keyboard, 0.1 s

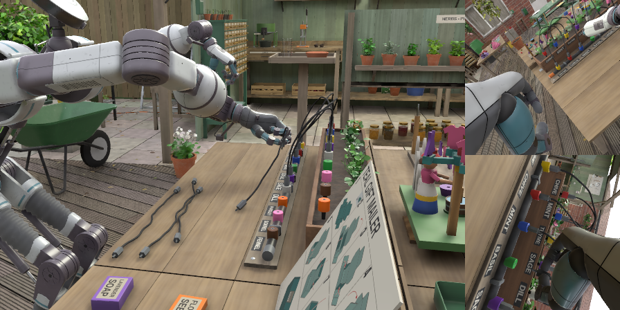R 159 376 1415, 53 35 -77, 82 0 57, 0, tips 24 43 133, 28 70 136, 9 56 82. L -40 263 1939, -1 100 0, -92 -1 39, 10, tips 24 -37 133, 26 -80 135, 8 -54 93. Base. Camera 499, 0 28 96, 100 1 0

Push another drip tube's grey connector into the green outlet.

R> d9 f8 s4 k2 q1 l1 L> x1
